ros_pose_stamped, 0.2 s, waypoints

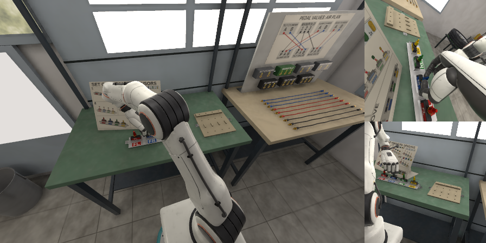R 554 163 911, 1 0 -100, -62 -79 0, 0, tips 25 52 153, 27 81 155, 9 64 89, -15 61 79, -31 59 72. Base. Camera 19 133 1492, 68 -21 -70, -30 -95 0
pose: {position: {x: 0.5539, y: 0.1628, z: 0.9114}, orientation: {x: 0.946, y: -0.325, z: 0.005, w: 0.000}}
gripper: {position: 0.0000}
thumb: {thumb_x: 0.0248, thumb_y: 0.0516, thumb_z: 0.1532}
index: {index_x: 0.0269, index_y: 0.0811, index_z: 0.1554}
middle: {middle_x: 0.0090, middle_y: 0.0637, middle_z: 0.0890}
ring: {ring_x: -0.0148, ring_y: 0.0607, ring_z: 0.0794}
little: {little_x: -0.0313, little_y: 0.0593, little_z: 0.0721}
base: {forward: 0.0000, left: 0.0000, turn_left: 0.000}

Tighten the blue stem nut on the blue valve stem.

pose: {position: {x: 0.5531, y: 0.1628, z: 0.9056}, orientation: {x: 0.945, y: -0.326, z: 0.002, w: 0.000}}
thumb: {thumb_x: 0.0287, thumb_y: 0.0660, thumb_z: 0.1473}
index: {index_x: 0.0289, index_y: 0.0664, index_z: 0.1478}
middle: {middle_x: 0.0090, middle_y: 0.0638, middle_z: 0.0890}
ring: {ring_x: -0.0143, ring_y: 0.0605, ring_z: 0.0798}
little: {little_x: -0.0306, little_y: 0.0592, little_z: 0.0721}
base: {forward: 0.0000, left: 0.0001, turn_left: 0.000}
